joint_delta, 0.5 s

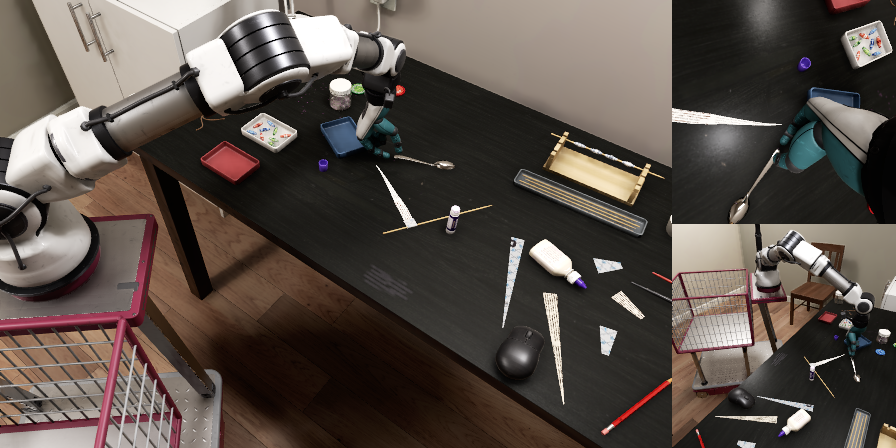R joints 82 66 41 73 135 -58 68, 588 -736 32, -13 -59 -80, 16 78 -60, 7, tips 15 31 124, 15 63 125, 6 44 75, -10 40 66. Camera -313 -539 882, 64 -5 -77, -8 -100 0

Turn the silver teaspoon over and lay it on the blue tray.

R499508498496499503498501t500500500i500500500m500500500r500500500
